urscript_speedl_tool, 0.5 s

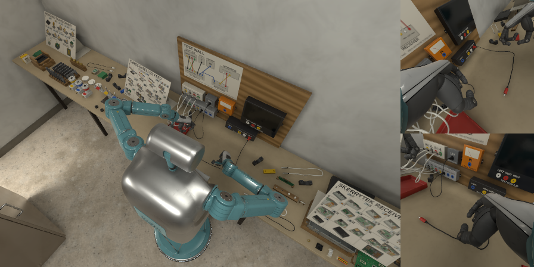R 121 1297 632, -41 89 20, 46 1 89, 10, tips 18 29 106, 18 65 108, 6 43 74. L -74 1235 804, 11 97 -23, -91 0 -41, 10, tips 17 -29 106, 17 -66 108, 7 -44 74. Base. Camera 1418, 0 84 54, 100 -1 0

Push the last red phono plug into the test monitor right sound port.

speedl(in_tool([0.000, 0.000, 0.000, 0.00, 0.00, 0.00]), a=5) # right
rq_move(228) # right
set_thumb([0.000, 0.000, 0.000]) # right
set_index([0.000, 0.000, 0.000]) # right
set_middle([0.000, 0.000, 0.000]) # right
speedl(in_tool([0.000, 0.000, 0.000, 0.00, 0.00, 0.00]), a=5) # left
rq_move(226) # left
set_thumb([0.000, 0.000, 0.000]) # left
set_index([0.000, 0.000, 0.000]) # left
set_middle([0.000, 0.000, 0.000]) # left
set_base([-0.024, 0.142, 0.000])
